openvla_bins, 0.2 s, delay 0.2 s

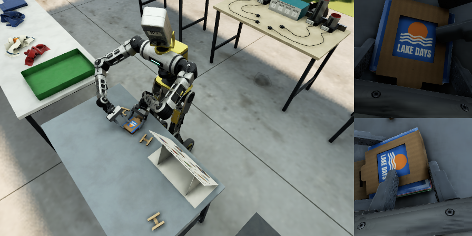R -355 40 1508, 66 71 26, -64 71 -31, 44. L -292 33 1537, -44 86 25, -76 -51 40, 100. Base. Camera 1256, 0 -61 -79

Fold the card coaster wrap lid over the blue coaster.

128 128 128 128 128 128 102 128 128 127 129 127 128 255 128 128 128
